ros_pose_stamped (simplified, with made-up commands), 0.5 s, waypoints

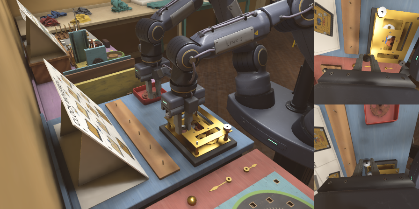R 511 -211 118, 0 0 -100, -100 0 0, 21. L 531 -2 117, 0 0 -100, -100 -3 0, 21. Base. Camera 835 442 553, -38 -74 -55, -87 48 -5
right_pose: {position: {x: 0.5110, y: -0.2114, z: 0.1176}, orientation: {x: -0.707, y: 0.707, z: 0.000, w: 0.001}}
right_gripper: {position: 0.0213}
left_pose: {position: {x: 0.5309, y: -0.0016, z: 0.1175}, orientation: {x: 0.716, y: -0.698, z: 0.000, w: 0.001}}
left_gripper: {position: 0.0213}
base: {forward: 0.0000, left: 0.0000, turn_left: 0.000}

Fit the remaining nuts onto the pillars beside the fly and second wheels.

right_pose: {position: {x: 0.4364, y: -0.1618, z: 0.1181}, orientation: {x: -0.975, y: 0.221, z: 0.001, w: 0.000}}
right_gripper: {position: 0.0000}
left_pose: {position: {x: 0.5029, y: 0.0254, z: 0.1175}, orientation: {x: 0.968, y: -0.252, z: -0.002, w: -0.001}}
left_gripper: {position: 0.0000}
base: {forward: -0.0001, left: 0.0000, turn_left: 0.000}
